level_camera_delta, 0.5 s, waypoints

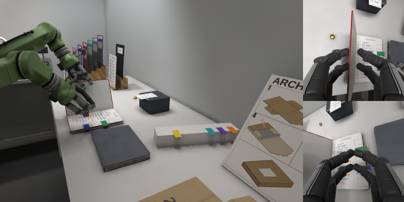R -234 280 676, 49 70 52, 39 36 -85, 0, tips 18 -5 146, 18 8 146, -18 6 147, -18 -7 146. L -294 242 846, 53 85 2, 47 -27 -84, 15, tips 18 15 147, 18 -15 146, -18 -15 146, -18 15 146. Base. Camera 379, 1 35 94, 100 -2 0

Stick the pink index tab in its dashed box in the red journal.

R460521490491493497501t500503498i500496499m500495498r500504498 L500500500500500500499t500500500i500501500m500500500r500500500 B500500500
